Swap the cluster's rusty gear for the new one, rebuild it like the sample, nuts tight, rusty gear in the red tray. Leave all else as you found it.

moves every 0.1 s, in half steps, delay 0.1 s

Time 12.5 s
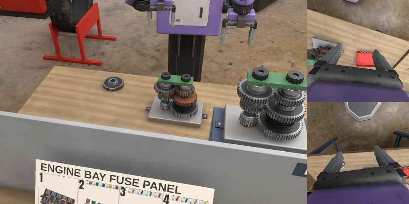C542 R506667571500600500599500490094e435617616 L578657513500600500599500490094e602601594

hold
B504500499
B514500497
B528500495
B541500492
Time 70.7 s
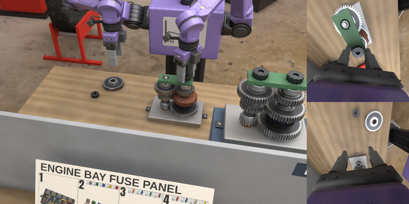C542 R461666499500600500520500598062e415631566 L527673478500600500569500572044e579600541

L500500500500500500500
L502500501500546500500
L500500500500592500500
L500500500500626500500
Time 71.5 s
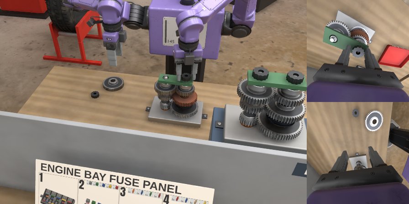C542 R461666499501600500520500598062e415631566 L527673478500600500600500497044e586602535

L500500500500650500500
L500500500500650500500
L500498500500650500500e543540446
L500498500500648500500
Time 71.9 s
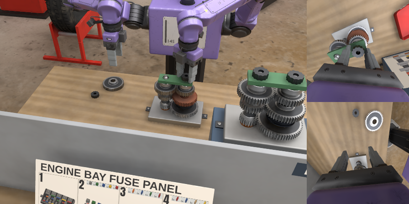C542 R461666499501600500520500598062e415631566 L527673478500600500557500417044e596608525

L501500498500648500500
L501500498500648500500e531550451
L502500500500650500500
L500500500500650500500
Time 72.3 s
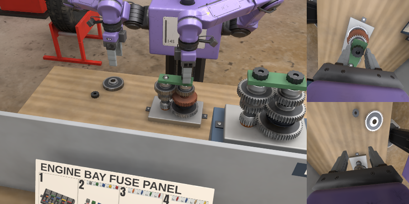C542 R461666499501600500520500598062e415631566 L527673478500600500488500401044e600613519

L500500500500650500500e520554456
L500500500500650500500
L500500500500650500500
L500500500500650500500e509556463
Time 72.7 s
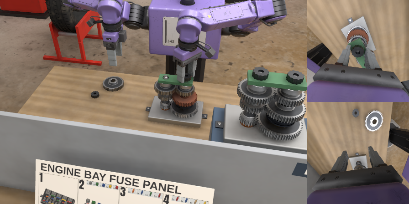C542 R461666499500600500520500598062e415631566 L527673478500600500418500443044e604622512

L500500500500650500500
L500500500500648500500
L501500498500648500500e501560469
L502500500500650500500
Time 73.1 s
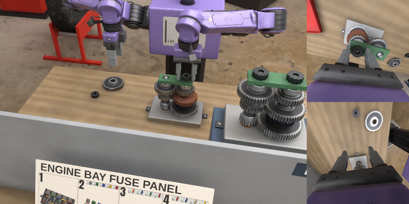C542 R461666499500600500520500598062e415631566 L527673478500600500402500522044e605630506

L502500500500650500500
L500500500500650500500e494562475
L500500500500642500500
L500502500500604500500
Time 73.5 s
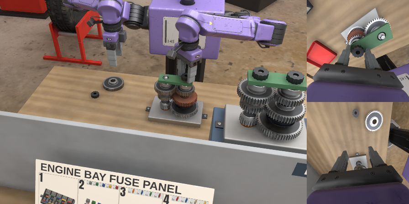C542 R461666499500600500520500598062e415631566 L527673478500600500451500587044e605640502

hold
L500500500
L500500500500506500460
L500498500500502500460
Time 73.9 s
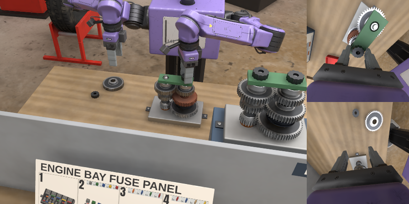C542 R461666499500600500520500598062e415631566 L527673478500600500483500599044e604645500

L500500500500500500464
hold
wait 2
L500500500500454500500
L500500500500408500500e507466513
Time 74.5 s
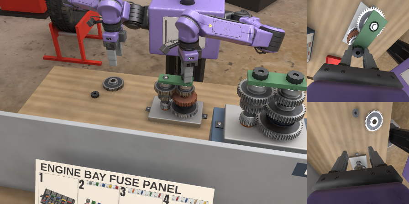C542 R461666499500600500520500598062e415631566 L527673478500600500483500599034e604645500

L500500500500370500500
L500500500500356500500
L500500500500352500500e506442525
L500500500500350500500
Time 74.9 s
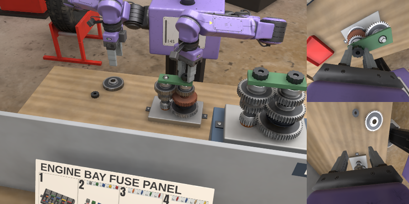C542 R461666499500600500520500598062e415631566 L527673478500600500425500566034e605638502

L500500500500350500500e501446529
L500500500500350500500
L500500500500350500500
L500500500500350500500e492446535
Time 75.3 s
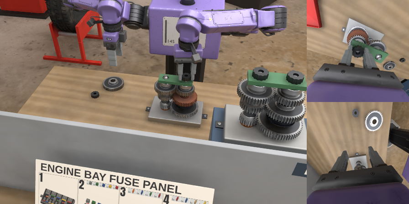C542 R461666499500600500520500598062e415631566 L527673478500600500401500489034e605629507

L498500500500350500500
L498500500500350500500
L498500500500350500500e481448540
L498500500500350500500
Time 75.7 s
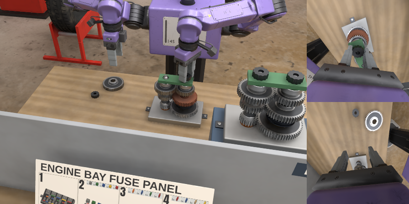C542 R461666499500600500520500598062e415631566 L527673478500600500441500419034e603620513

L498500500500350500500
L498500500500350500500e472454546
L498500500500350500500
L498500500500350500500
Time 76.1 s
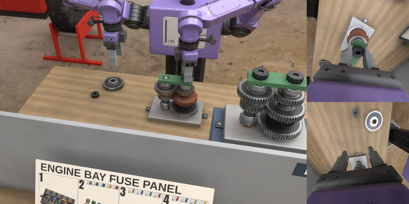C542 R461666499500600500520500598062e415631566 L527673478500600500520500402034e599612520

L498500500500350500500e459462551
L498500500500350500500
L498500500500350500500
L500500500500350500500e451474551
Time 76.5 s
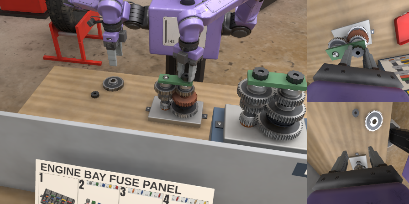C542 R461666499500600500520500598062e415631566 L527672478500600500586500449034e593605528

L500500500500350500500
L500500500500350500500
L500500500500350500500
L500500498500356500510e444490542
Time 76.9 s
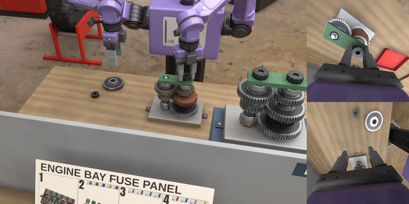C542 R461666499500600500520500598062e415631566 L527672478500600500592500539034e582601539

L500500498500396500500
L500500498500440500500
hold
L500500500500500500500
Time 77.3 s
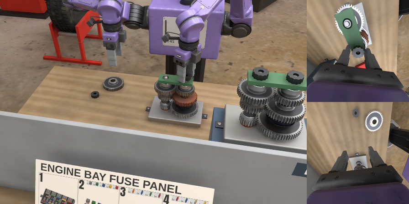C542 R461666499501600500520500598062e415631566 L527672478500600500566500575044e578600542

L500500502500544500500
L500500502500592500500
L500500500500626500500
L502500500500642500500e556514451
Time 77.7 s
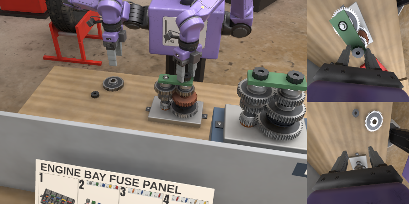C542 R461666499501600500520500598062e415631566 L527673478500600500584500555044e580600541

L500498500500648500500
L502498500500650500500
L500500500500650500500
L500500500500650500500e550532445
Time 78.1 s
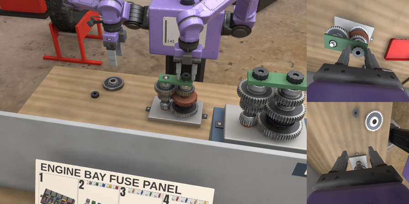C542 R461666499501600500520500598062e415631566 L527672478500600500597500477044e588603533

L500500500500650500500
L501500498500650500500
L501500498500650500500
L500500500500650500500e537546450
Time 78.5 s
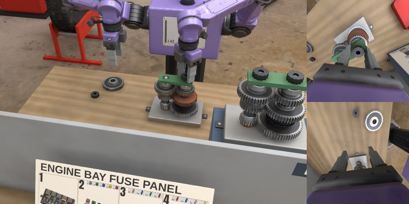C542 R461666499501600500520500598062e415631566 L527672478500600500548500412044e596608525

L500500500500648500500
L500500500500648500500
L501500498500648500500e526552455
L500500500500650500500
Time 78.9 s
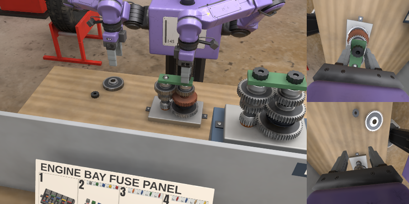C542 R461666499501600500520500598062e415631566 L527673478500600500468500405044e601615517

L500500500500650500500
L500500500500650500500e515556461
L500500500500650500500
L502500500500650500500
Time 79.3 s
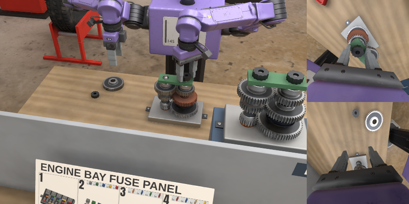C542 R461666499501600500520500598062e415631566 L527672478500600500408500461044e604623510

L502500500500650500500e504560466
L500500500500650500500
L500500500500650500500
L500500498500648500500e493560473
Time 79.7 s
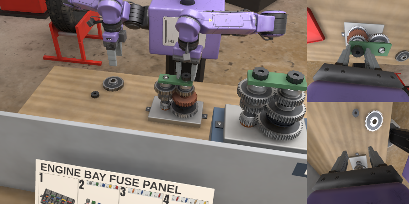C542 R461666499501600500520500598062e415631566 L527672478500600500409500542044e605633505

L500500500500648500500
L500500500502642500500
L500500500500604500500
hold
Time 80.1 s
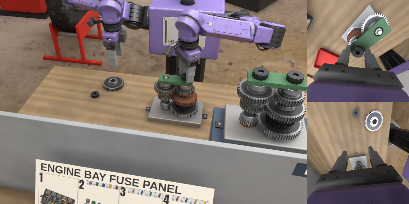C542 R461666499500600500520500598062e415631566 L527672478500600500467500594044e604642501

L500500500500524500500
L500500500500508500460
L500500500500502500460
L500500500500500500490
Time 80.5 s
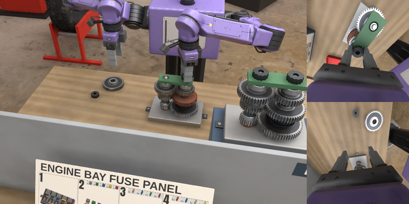C542 R461666499500600500520500598062e415631566 L527672478500600500484500599035e603644500

L500500500500500500490
L500500500500500500490
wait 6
L500500500500454500500e503488503
L500500500500406500500
L500500500500370500500
L500500500500356500500e508446523
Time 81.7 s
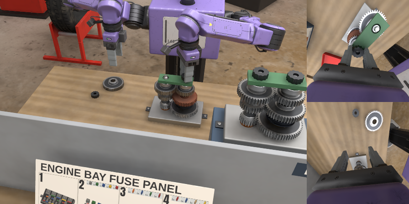C542 R461666499500600500520500598062e415631566 L527672478500600500465500594035e604643501

L500500500500352500500
L500500500500350500500
L500500500500350500500e501444531
L500500502500350500500
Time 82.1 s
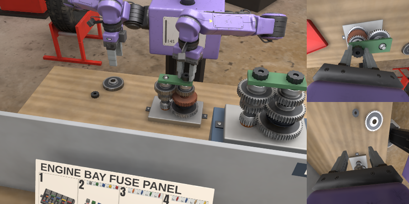C542 R461666499500600500520500598062e415631566 L527672478500600500408500540035e605633505

L500500502500350500500
L499502502500350500500e492446535
L498502500500350500500
L498502500500350500500
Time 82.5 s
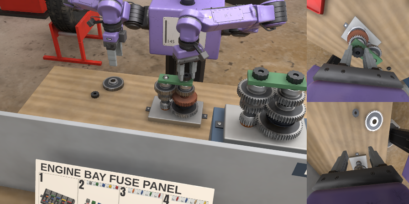C542 R461666499500600500520500598062e415631566 L527672478500600500409500459035e604624510

L498502500500350500500e483448541
L498502500500348500500
L498500500500348500500e475454543
L498500500500350500500
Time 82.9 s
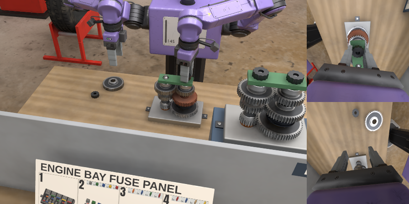C542 R461666499500600500520500598062e415631566 L527672478500600500469500405035e601616517

L498500500500350500500
L498500500500350500500e463458550
L498500499500350500500
L498500499500350500500
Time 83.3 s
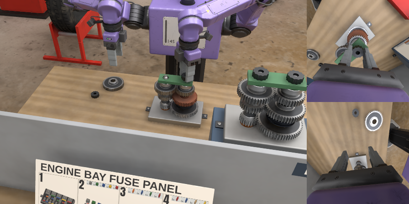C542 R461666499500600500520500598062e415631566 L527672478500600500550500413035e596608524

L498498499500350500500e451468551
L498498499500350498500
L498498499500350498500
L500498498500350498500e446482550
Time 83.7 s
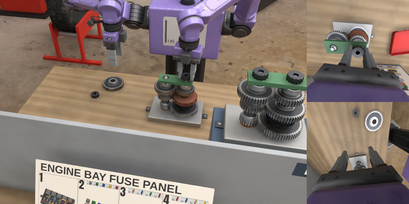C542 R461666499500600500520500598062e415631566 L527672478500600501599500489035e587602535

L500498498498350499500
L500496498498358499500
L500496498498396499500
L500498500500440500500
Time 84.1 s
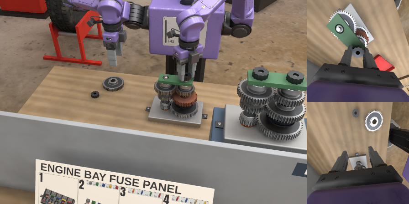C542 R461666499500600500520500598062e415631566 L527672478500600500582500557035e580600541

hold
hold
hold
hold
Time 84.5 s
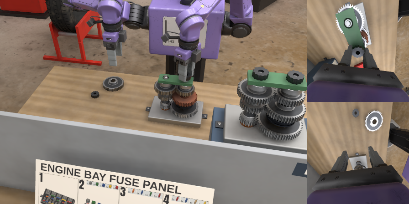C542 R461666499500600500520500598062e415631566 L527672478500600500564500577035e577600543

L506478501500506500500
L517458504500516500500
L546454511500540500500
R504500499 L577466520500566500500
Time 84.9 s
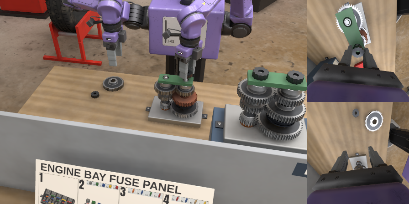C542 R461666499501600500520500598062e415631566 L529667478500600500570500571035e580599544

R516500496 L604486528500590500500e634486501
R531500491 L619502533500606500500e680508477
R552502483 L621520534502616500500e708542452
R569504477 L621536532500618500500e713580436
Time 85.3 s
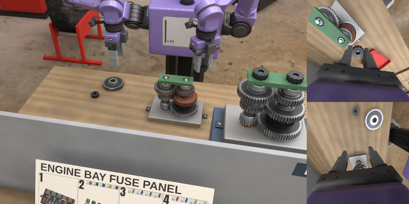C542 R463666498501600500520500598062e416631565 L544666483500600500594500533035e597597544

R584504472 L616550528500618500500e695602440
R591504468 L609564525498618500500e667608458
R595504469 L603578525500618498500e640608476
R597506468 L599588525500620498500e623614489
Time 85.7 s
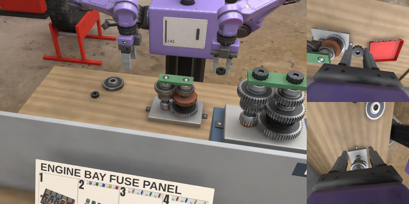C542 R477667494500600500520500598062e422627558 L563674487499600500595501469035e629610535

R597506468 L597594526500620498500
R597506466 L597596526500620500500
R599504466e569488446 L597598528500618500500
R597504468e571492446 L595600528500618498500
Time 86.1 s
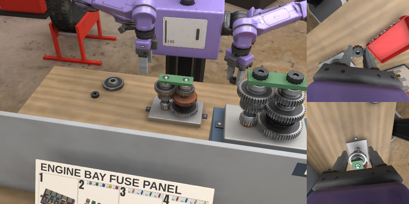C542 R492668488500600501520499598062e432624549 L578689491499600500556500417035e648629535

R597504468e576496449 L593602527500616498500
R595506469e577498454 L587604526500610498500
R589504470e575498461 L567604521501584498500
R578504475e568500467 L543598514501552498500
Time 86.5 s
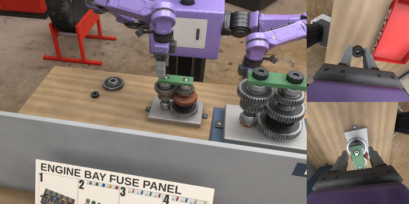C542 R508669483500600501520499598062e445622540 L593705495499600500497500400035e661651542

R561502481e554502475 L520578507500526498500
R542502486 L507556504
R525500492 L500530502
R511500495 L500514502500502500500
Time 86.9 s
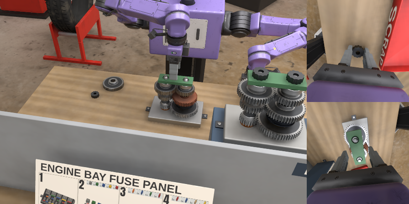C542 R517669480500600501520499598062e454622536 L597717496500600500480500402035e664661546

hold
hold
R500500500
hold
R500510500
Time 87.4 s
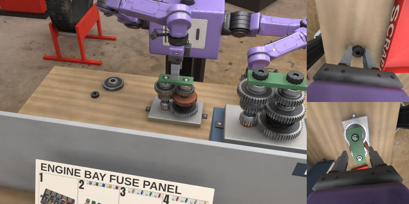C542 R518669480501600500520500598062e456623535 L597718496500600500480500402035e664661546

R498530500
R498544500
R498546500
R500534500
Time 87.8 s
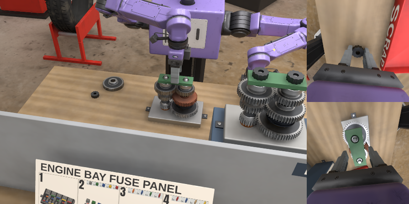C542 R518674480501600500520500598062e455624535 L597718496500600500480500402035e664661546

R500520500
hold
hold
R500500500500500500460 L500502500500500500517
